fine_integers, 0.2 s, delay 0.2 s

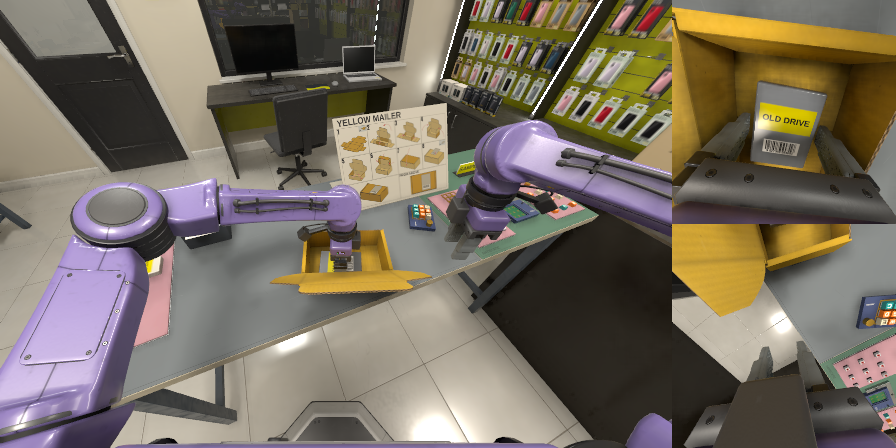R 425 -253 163, 0 0 -100, 100 -4 0, 36. L 482 -14 17, 0 0 -100, 100 -5 0, 91. Base. Head 0 46. Camera 131 0 531, 70 0 -72, 0 -100 0
42450,-25281,16336,-22656,-21728,62,3599,48230,-1368,1661,-22703,-21690,20,9066,0,0,0,-19,8011

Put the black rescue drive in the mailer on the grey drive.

42446,-25277,16343,-22658,-21728,63,3599,48546,626,10862,-22705,-21693,14,9066,0,0,0,-22,8012
